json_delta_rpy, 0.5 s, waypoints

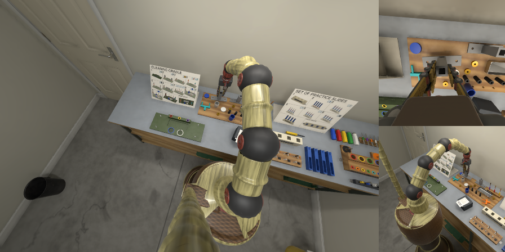R 753 164 136, 0 0 -100, 15 -99 0, 29. Base. Camera 41 212 1015, 37 12 -92, 31 -95 0

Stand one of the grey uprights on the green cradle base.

{"arm": {"position": {"x": -106.3, "y": 84.2, "z": 47.3}, "rotation": {"roll": 0.1, "pitch": 0.2, "yaw": 19.5}, "grip": 0.16}, "base": {"forward": -0.1, "left": -0.4, "turn_left": 0.0}}
